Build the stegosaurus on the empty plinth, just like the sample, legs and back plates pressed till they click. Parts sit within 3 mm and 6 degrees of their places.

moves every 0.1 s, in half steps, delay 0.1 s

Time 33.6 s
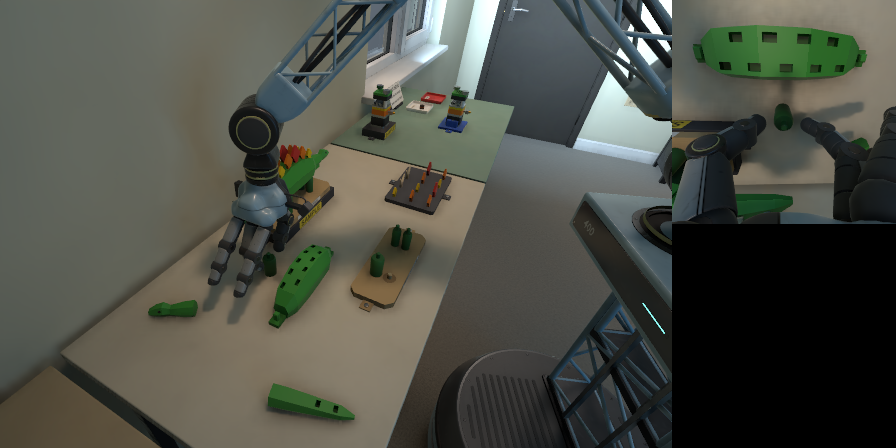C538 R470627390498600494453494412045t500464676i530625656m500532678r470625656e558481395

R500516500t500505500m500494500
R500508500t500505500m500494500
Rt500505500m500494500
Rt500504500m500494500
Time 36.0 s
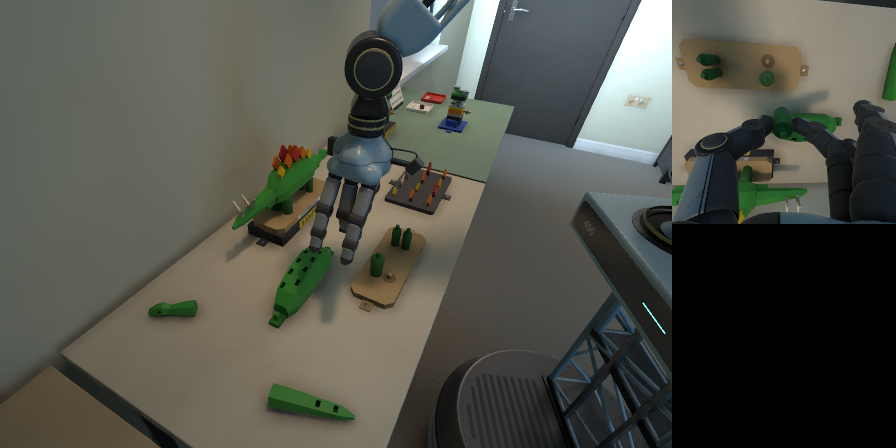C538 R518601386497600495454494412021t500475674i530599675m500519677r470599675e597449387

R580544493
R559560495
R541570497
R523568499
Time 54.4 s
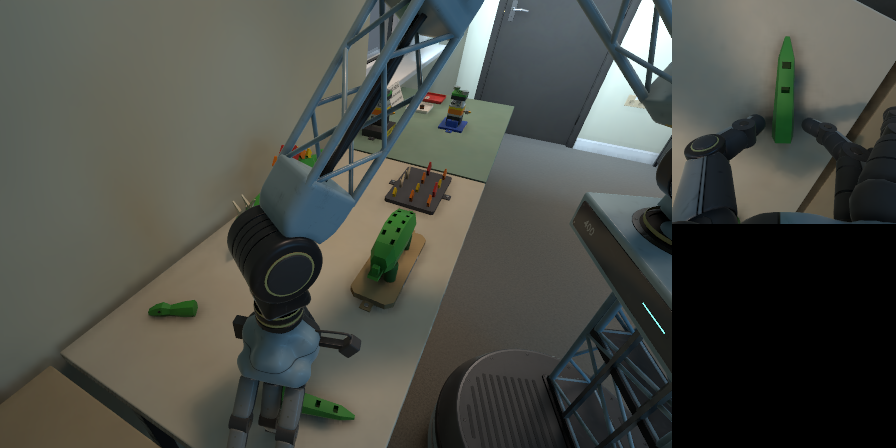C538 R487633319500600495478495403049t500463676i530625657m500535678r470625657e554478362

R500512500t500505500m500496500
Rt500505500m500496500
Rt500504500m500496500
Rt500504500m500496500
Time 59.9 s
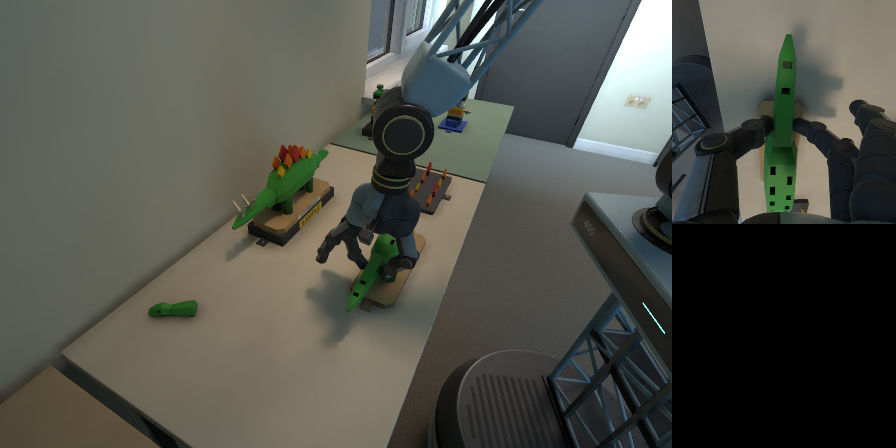C538 R523615372495600501412495547023t500475675i530594676m500521677r470595676e590450363

R500510500m500500499
R500506500t500500499m500499499
R500500500t500499500i500502499m500500499r500502499
R500490500t500495500i500506498m500505500r500505497
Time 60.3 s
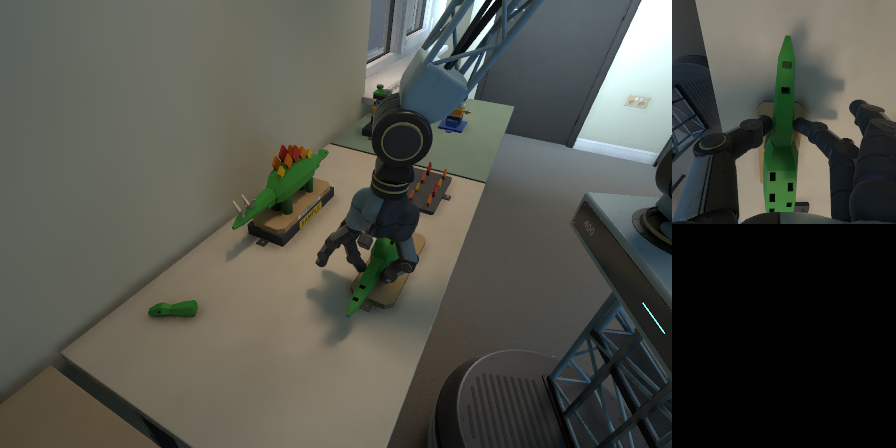C538 R523617372495600501412495547028t500472675i530594676m500523678r470595676e588451363

R500476500500498500500t500489500i500517491m500511500r500515492
R497458500500496500500t500488500i500520489m500514500r500517490
R492444500500494500500t500492500i500519488m500509500r500520487
R474442498500484500500t500497501i500514490r500516489
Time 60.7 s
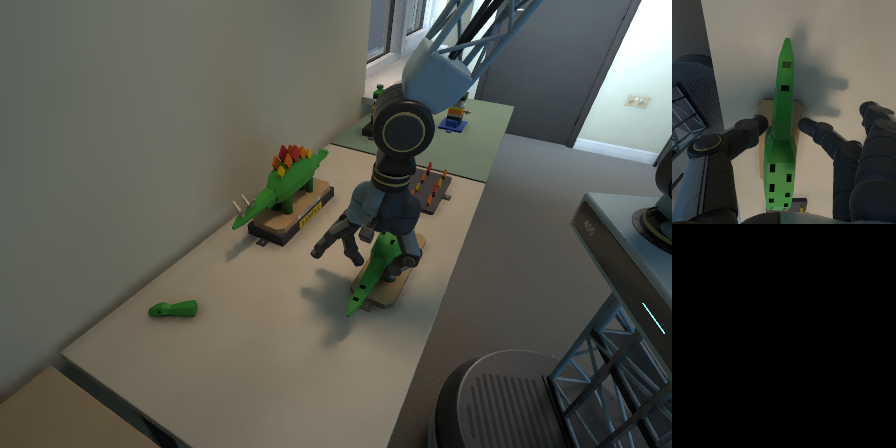C538 R523613372495600501411495546045t500464675i530608669m500532678r470607669e592449363

R459452495500472500500i500509493r500511492
R433474493500456500500i500506495r500505496
R415494492500442500500r500502498
R398514490501432499500
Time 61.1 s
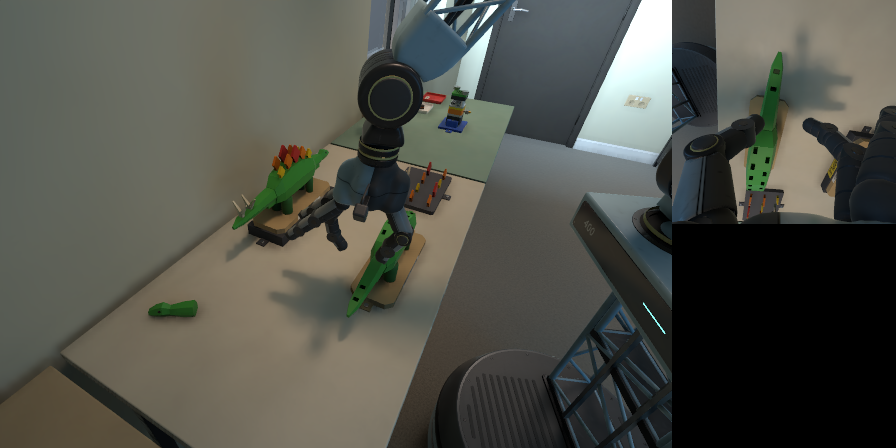C538 R515603371494600500404494527052t500461676i530623658m500536678r470623659e595448364

R389528490501426499500r500504497
R383536488500422500500
R383538488499422501500r500502498
R385538489499422501500
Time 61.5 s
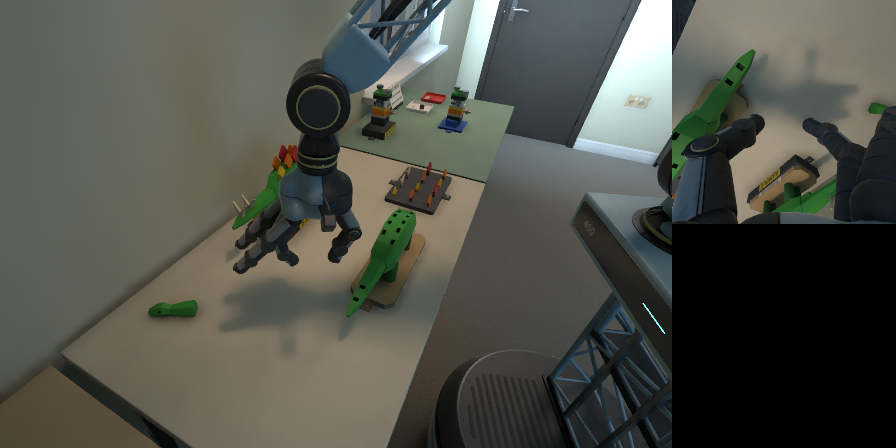C538 R492607368496600498403496475052t500461676i530624658m500536678r470624658e577458370

R385538489499422501500
R383538488500422503500
R383538488500422503500
R388536489501424501500
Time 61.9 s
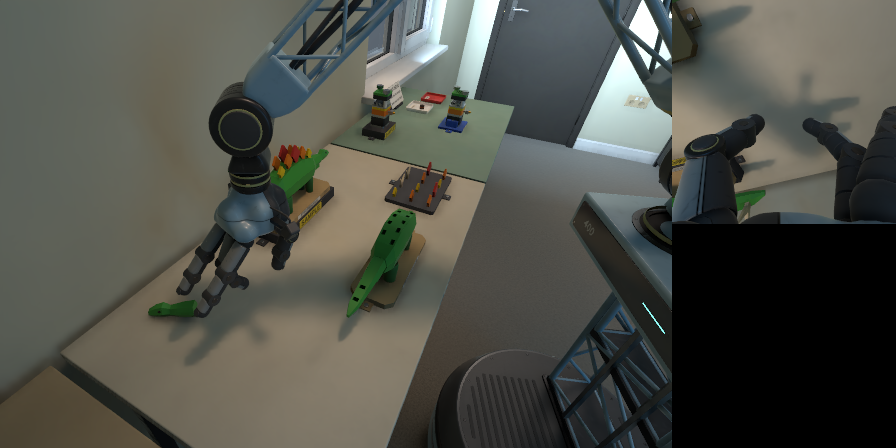C538 R468615366498600496432496427052t500461676i530624658m500536678r470625657e559474379

R393536489501428501500
R405532488500436503500
R419526490499444501500
R435520494499456501500
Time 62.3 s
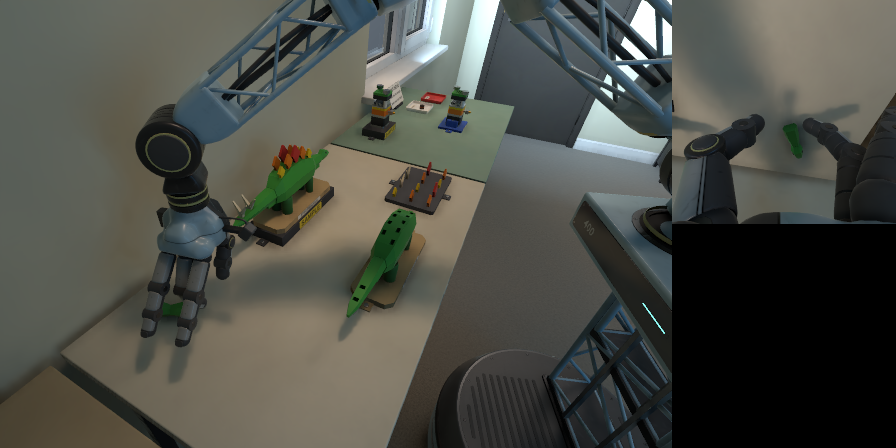C538 R446622363500600496478496403052t500461676i530624658m500536678r470625657e544495383

R449518494500466503500
R467512494500478503500
R481506496500486503500
R490502499
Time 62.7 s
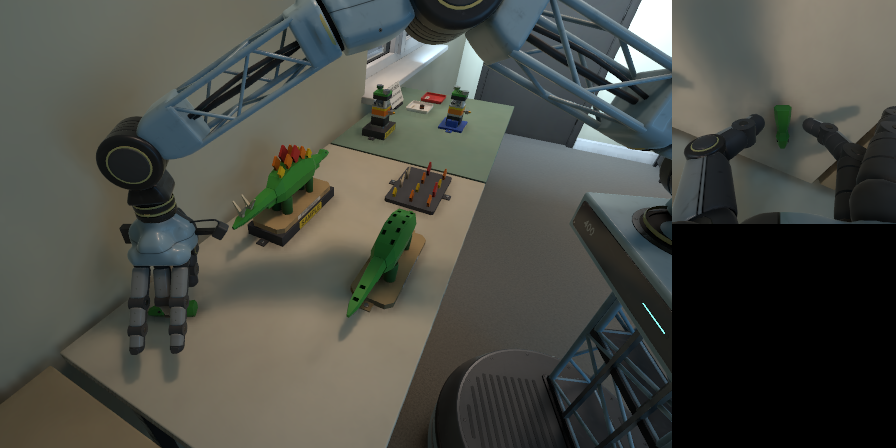C538 R435626362501600495505495400052t500461676i530624658m500536678r470625657e536508383

hold
R500500500500500500500
hold
hold
hold
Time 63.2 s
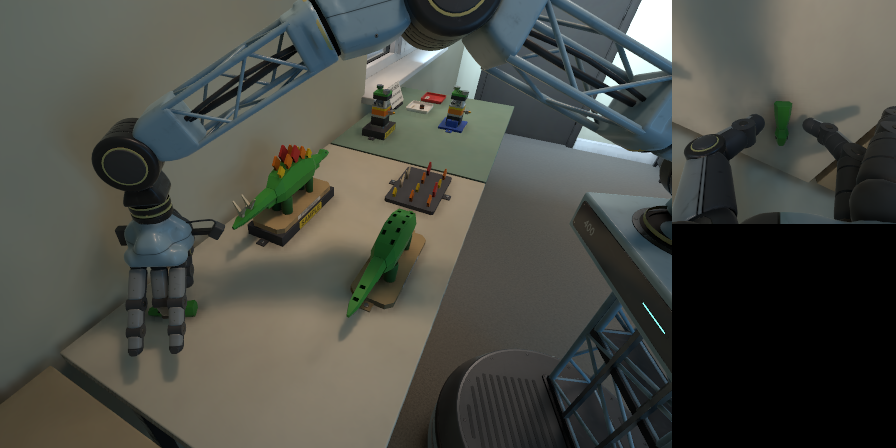C538 R433626362501600495507495400052t500461676i530624658m500536678r470625657e536509383

hold
R500508500t500504500m500497501
R500518500t500505500m500496501
R500532500t500505500
R500538500t500506500m500494500
R501534499t500506500m500494500
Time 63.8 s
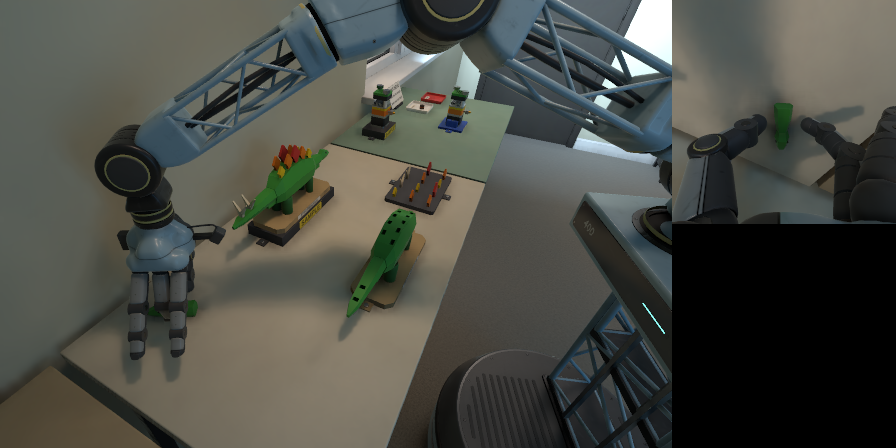C538 R433630362501600495507495400045t500465676i530624658m500533678r470625657e535511383

R501522499t500506500m500494500
Rt500506500m500494500
R500504500t500505500m500494500
Rt500505500m500494500
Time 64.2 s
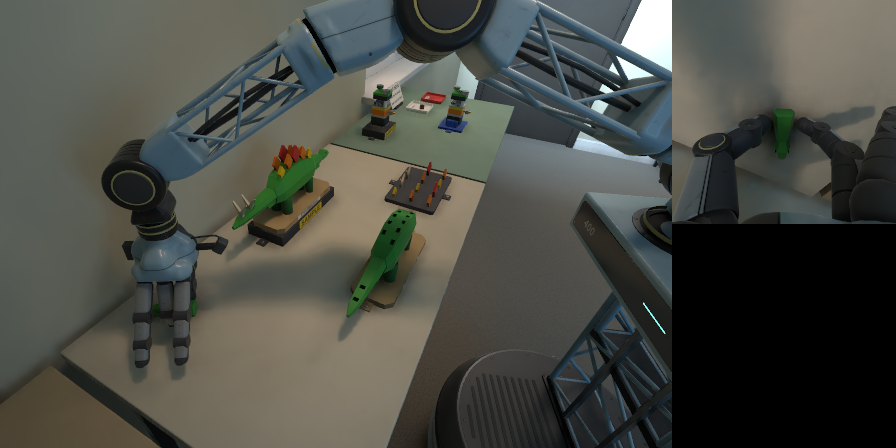C538 R433634362501600495507495400032t500471676i530624658m500526678r470625657e534513383

Rt500505500m500494500
Rt500505500m500494500
Rt500507498m500488496r500499501
Rt500523490i500497503m500466482r500494505
Rt500536481i500493506m500448465r500493506
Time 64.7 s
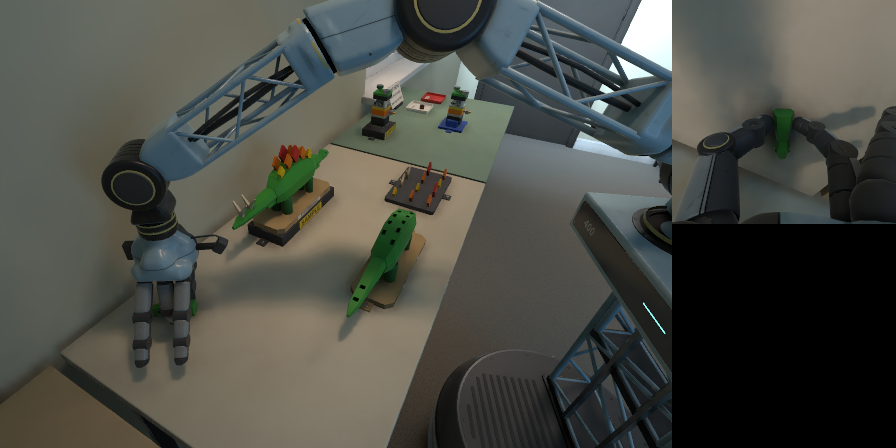C538 R433634362501600496507496400023t500475676i530624658m500521679r470625657e534513383

Rt500540477i500491508m500445459r500493506
Rt500540478i500492506m500444460r500492506
Ri500491506r500492506
R500500500i500494504r500492506
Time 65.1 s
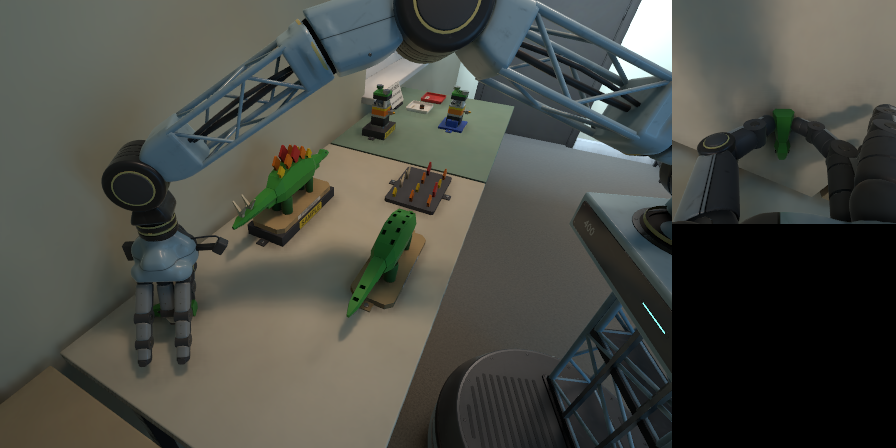C538 R433634362501600495507495400018t500477675i530615665m500519677r470617664e534513383

R501490499i500498501r500492505
R503480500r500492505
R513466507500506500500
R525460515500514500500m500449463r500494504
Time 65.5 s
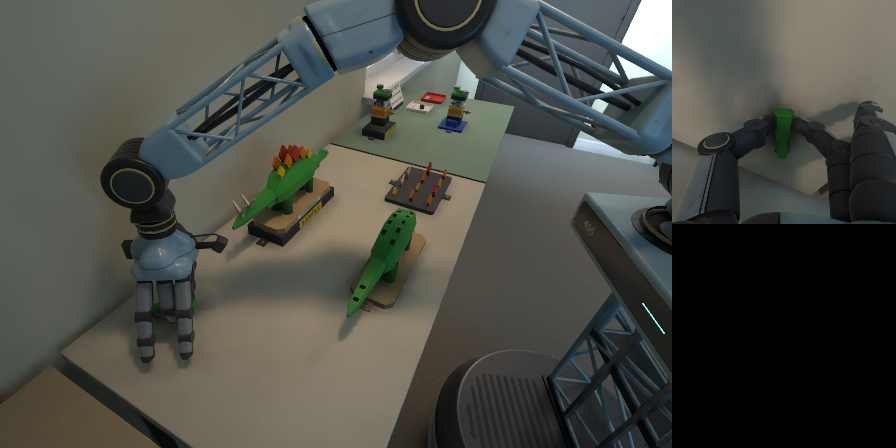C538 R433633362501600495507495400012t500480674i530603673m500515676r470606671e534512383

R545468525501524499500t500529484i500505497m500460470r500495503
R558464532500532500500m500459470r500497502
R577462541500538500500t500491505i500522483m500510506r500523483
R556478530499528499500t500494505m500506506
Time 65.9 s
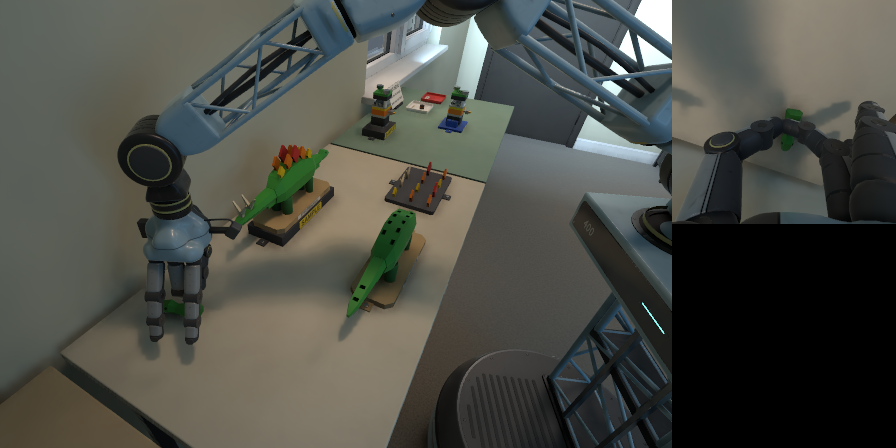C538 R442625366500600496492496400000t500489671i530605672m500505672r470601674e541500385

R525492512t500497504m500504505
R500502500500502497500t500501502m500500502
Rt500504500m500497500
Rt500505500m500497500
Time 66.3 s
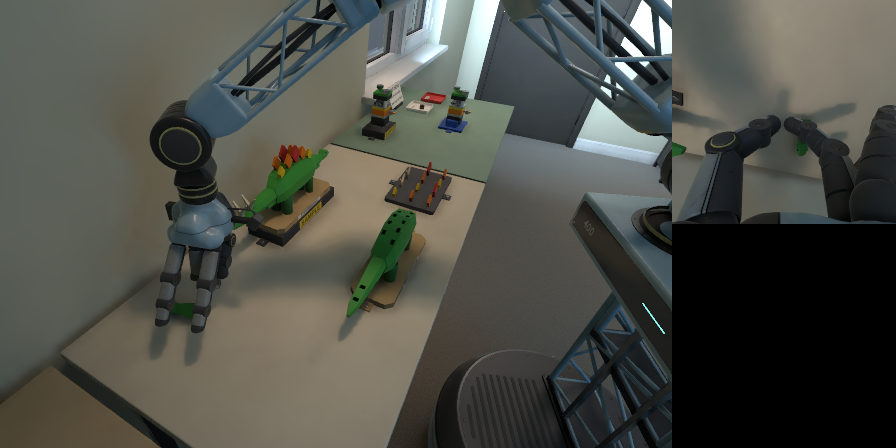C538 R449622370500600495479495402002t500484676i530621660m500509678r470624658e546492387

Rt500505500
Rt500501500i500505496m500503500
R496498496t500496500m500506500
R487496491t500493500i500503497m500509500
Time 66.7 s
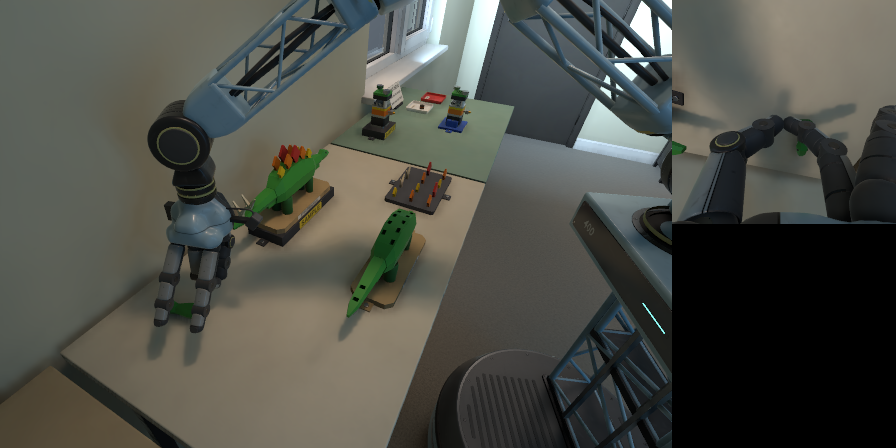C538 R449622370500600495479495402000t500488676i530622659m500509679r470624657e546493387

R471498479500498500500t500490500m500511500
R455500466t500488500m500512500
R449508464500498500500t500488500m500512500
R455516466501498501500t500487500m500512500
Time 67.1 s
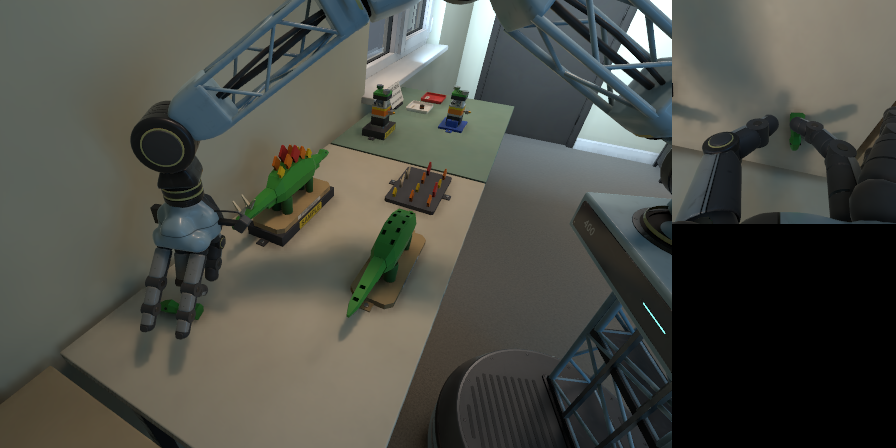C538 R443622366500600495480495402018t500479676i530625657m500520678r470624657e543497384

R469522480t500487500m500512500
R485520489t500490500m500510500
R496512499
hold
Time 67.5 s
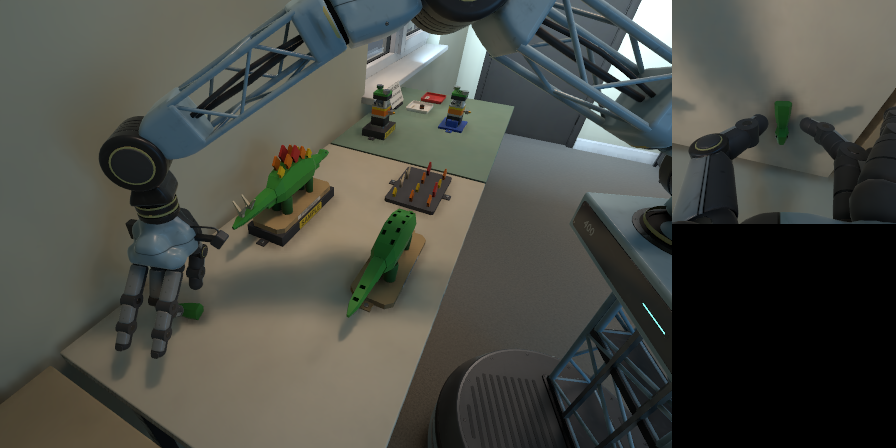C538 R436625361500600496481496402046t500465676i530625657m500534678r470625657e538504380

hold
hold
hold
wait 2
R500508500t500503500m500497500
